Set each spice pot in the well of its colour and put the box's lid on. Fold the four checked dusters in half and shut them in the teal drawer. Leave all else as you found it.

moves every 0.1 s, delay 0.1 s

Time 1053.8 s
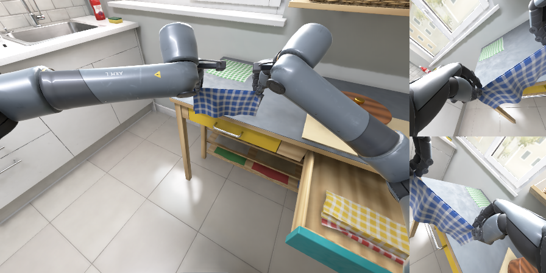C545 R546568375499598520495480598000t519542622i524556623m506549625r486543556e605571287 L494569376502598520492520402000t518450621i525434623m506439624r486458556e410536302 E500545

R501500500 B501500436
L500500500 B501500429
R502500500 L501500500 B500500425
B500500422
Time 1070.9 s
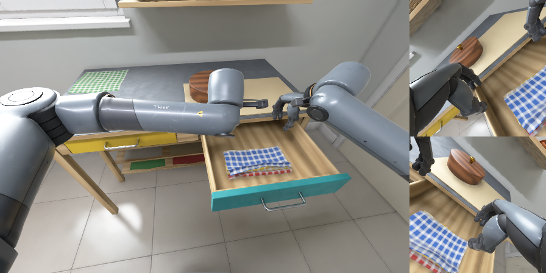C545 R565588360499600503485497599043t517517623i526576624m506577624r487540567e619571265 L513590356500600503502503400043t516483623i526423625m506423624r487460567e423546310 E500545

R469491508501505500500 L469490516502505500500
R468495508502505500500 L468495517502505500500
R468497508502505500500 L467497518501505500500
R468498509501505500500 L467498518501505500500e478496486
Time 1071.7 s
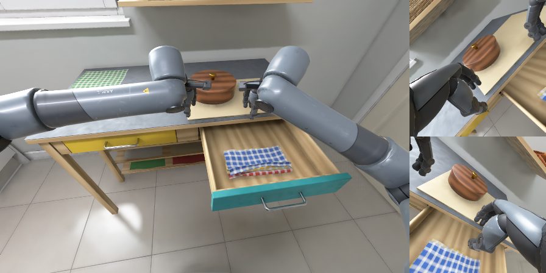C545 R538582368500600507499493600043t517517623i526577624m506577624r487540567e604573287 L485584371501600506487507401044t516483623i526423625m506423624r487460567e402543298 E500545

R467499509501505500500e475497521 L468499517502505500500
R467499508502505500500e475496519 L469499517502505500500
R468498508502504500500 L468498517501504500500
R467498509502504500500 L468498517501504499500
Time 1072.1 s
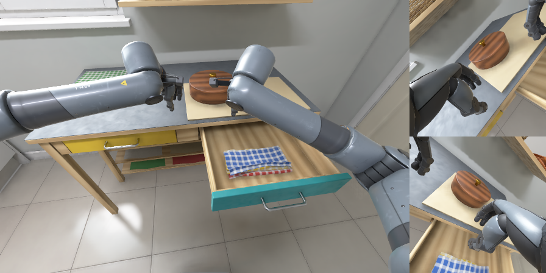C545 R523582372501600508507492599043t517517623i526577624m506577624r487540567e592572297 L471584379501600509479509403044t516483623i526423625m506423624r487460567e395543293 E500545

R468499509502505500500 L470499517501505499500
R474499507501504500500 L475499515501504500500
R482499505501503500500 L482499510501502500500
R491499502 L492499505501501500500
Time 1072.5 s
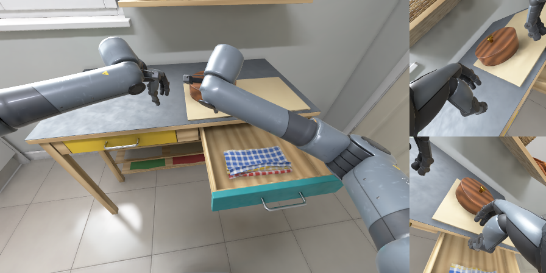C545 R510581376502599510513490599043t517517623i526577624m506577624r487540567e580570304 L459583386503600509473510404044t516483623i526423625m506423624r487460567e392543289 E500545

L498499501
hold
hold
hold
B500500506
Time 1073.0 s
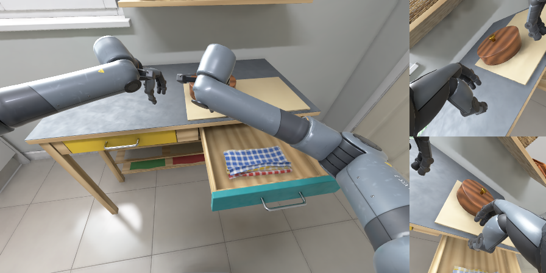C545 R508581376502599511515489598043t517517623i526577624m506577624r487540567e578570305 L456583388503599510472511405044t516483623i526423625m506423624r487460567e391543289 E500545

B500500517
B500500532
R498500500 L498500499 B500500544
R497500500 L497500499 B500500554
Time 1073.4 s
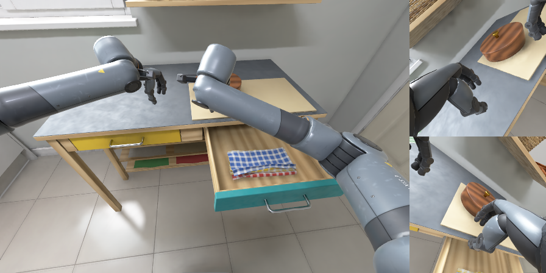C545 R508581376501599511514489598043t517517623i526577624m506577624r487540567e577570305 L456583388503599510472511405044t516483623i526423625m506423624r487460567e391543289 E500545

B500500562
B500500568
L499500500 B500500573
R499499499500499500500 B500500576
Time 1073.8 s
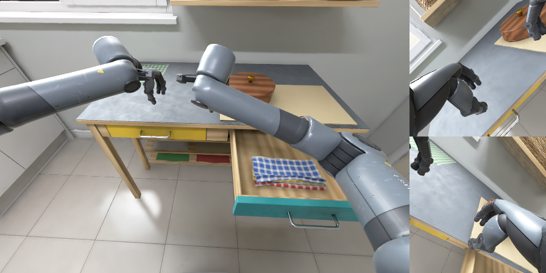C545 R507581376502599511514489598043t517517623i526577624m506577624r487540567e577570305 L456583388503599510472511405044t516483623i526423625m506423624r487460567e391543288 E500545

B500500578
L500499499 B500500576
B500500573
B500500568
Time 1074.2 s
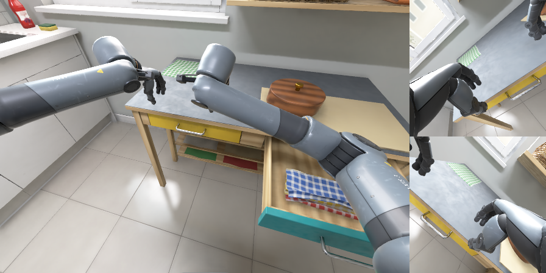C545 R507581376502599511514489598043t517517623i526577624m506577624r487540567e578570305 L456583388503599510472511405044t516483623i526423625m506423624r487460567e391543288 E500545

B500500560
R501500500 B500500550
B500500539
R502500500 L502500500 B500500527
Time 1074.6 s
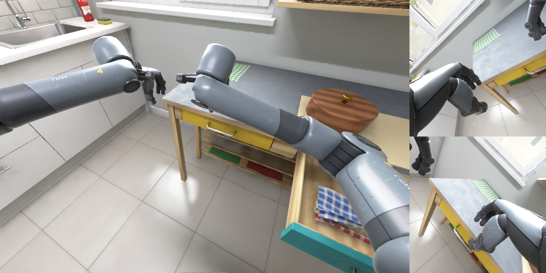C545 R507581376502599511514489598043t517517623i526577624m506577624r487540567e578570305 L456583388503599510472511405044t516483623i526423625m506423624r487460567e391543288 E500545

B500500515
R502500500500501500500 L503500501e501497501 B502500504
B508500499
B517500498
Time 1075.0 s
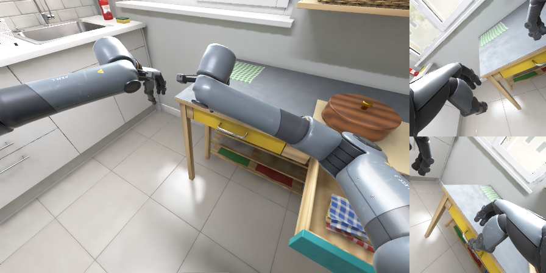C545 R508581376502599511514489598043t517517623i526577624m506577624r487540567e578570305 L456583388503599510472511405044t516483623i526423625m506423624r487460567e391543289 E500545

B526500499
B535500500
B543500500
B550500499
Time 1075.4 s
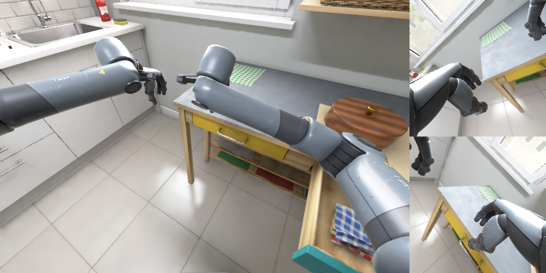C545 R508581376502599511514489598043t517517623i526577624m506577624r487540567e578570305 L457583388503599511472511405044t516483623i526423625m506423624r487460567e391543289 E500545

B557500499
L500501501 B561500499
B565500499
B568500499
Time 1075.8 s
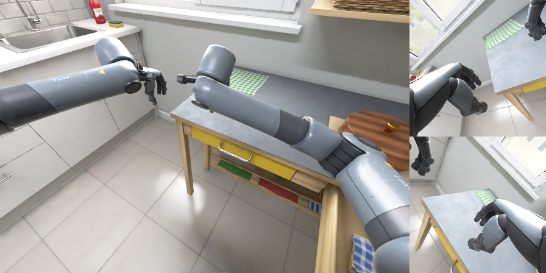C545 R508581376502599511514489598043t517517623i526577624m506577624r487540567e578570305 L456583388503599510472511405044t516483623i526423625m506423624r487460567e391543289 E500545

B568500499
B568500499
B566500499
B563500499
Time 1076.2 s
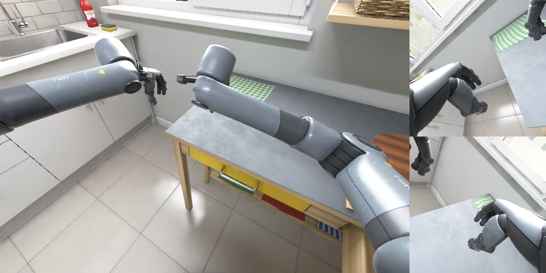C545 R508582376502599511514489598043t517517623i526577624m506577624r487540567e578570305 L456583388503599510472511405044t516483623i526423625m506423624r487460567e391543288 E500545

B559500499
B554500499
B547500499
B539500499
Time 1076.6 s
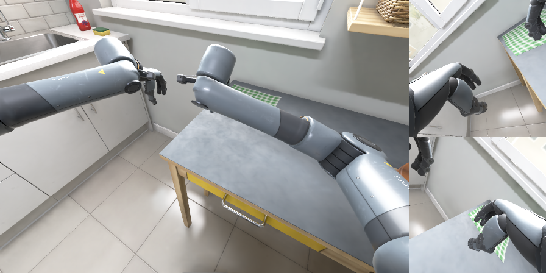C545 R508582376502599510514489598043t517517623i526577624m506577624r487540567e578570304 L456584388503599510472510405044t516483623i526423625m506423624r487460567e391543288 E500545

B530500499
B522500500
B513500500
B504500497
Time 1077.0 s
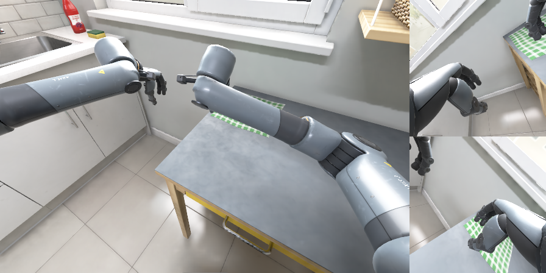C545 R508582376502599510514489598043t517517623i526577624m506577624r487540567e578570304 L456584388503599510472510405044t516483623i526423625m506423624r487460567e391543288 E500545

B500500486
B499500469
R503500500 L502500500 B500500451
L504501502 B500500439
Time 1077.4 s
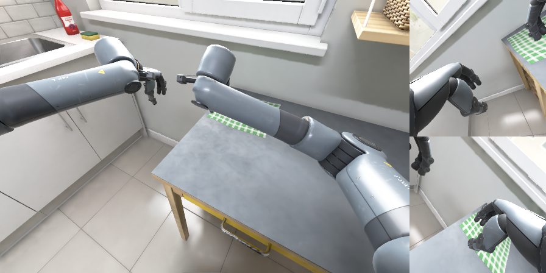C545 R508581376502599511514489598043t517517623i526577624m506577624r487540567e578570305 L457583388503599511472511405044t516483623i526423625m506423624r487460567e392543289 E500545

B500500434
R501499499 B500500436
B500500443
B500500455
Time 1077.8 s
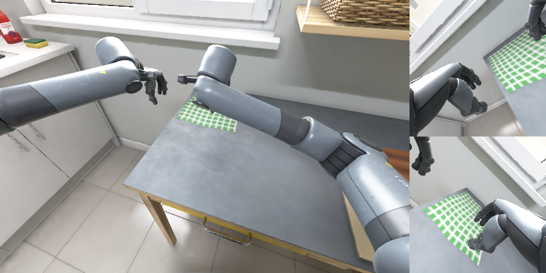C545 R508582376502599511514489598043t517517623i526577624m506577624r487540567e578570304 L457583388503599510472511405044t516483623i526423625m506423624r487460567e391543289 E500545

L499500500 B500500472
R498500500 L498500499 B500500490
L496500499
L497500499
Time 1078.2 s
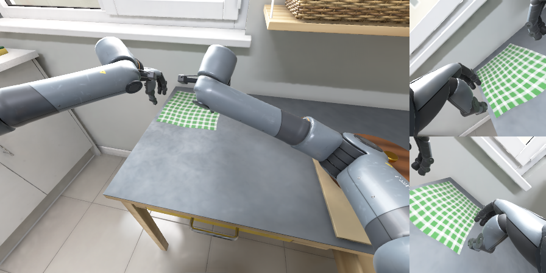C545 R508582376501599511514489598043t517517623i526577624m506577624r487540567e577570304 L457583388502599510472510405044t516483623i526423625m506423624r487460567e391543289 E500545

R499500500
hold
hold
hold
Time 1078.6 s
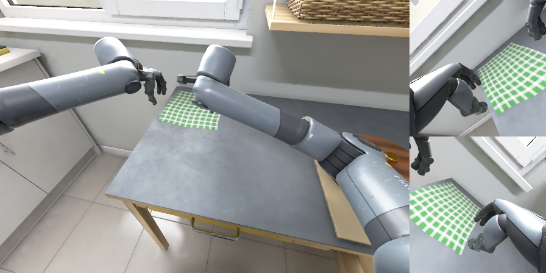C545 R508582376502599511514489598043t517517623i526577624m506577624r487540567e577570305 L456583388503599510472511405044t516483623i526423625m506423624r487460567e391543289 E500545

R501503505499500500500 L501503506499500500500
R503506512 L504506512
R505509517498500500500 L506509518498500501500
R506511520497500501500 L506510521498500501500
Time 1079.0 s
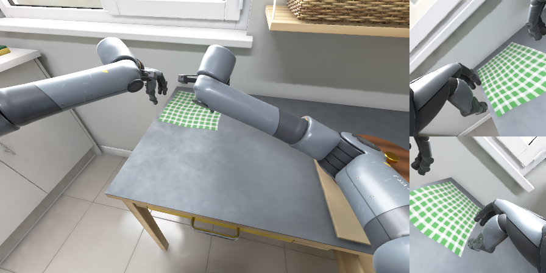C545 R508583379502600510514490598043t517517623i526577624m506577624r487540567e577570305 L457585390503600509472510404044t516483623i526423625m506423624r487460567e393544291 E500545

R507512522497500501500 L507511523498501501500
R507512523498501501500 L507512524497501501500
R507512523498501501500 L507512525497500501500
R506513523498500500500 L507512525498500501500
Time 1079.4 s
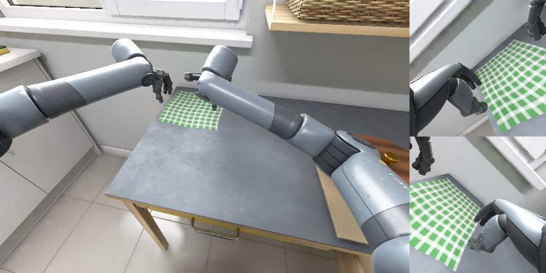C545 R511588388501600505515495599043t517517623i526577624m506577624r487540567e575570306 L460590400501600505471505404044t516483623i526423625m506423624r487460567e402547299 E500545

R506515522498500500500 L507514523498500501500
R505517519498500501500 L506517520498500501500
R504519512498500501500 L504519514498500501500
R502520506 L503520508
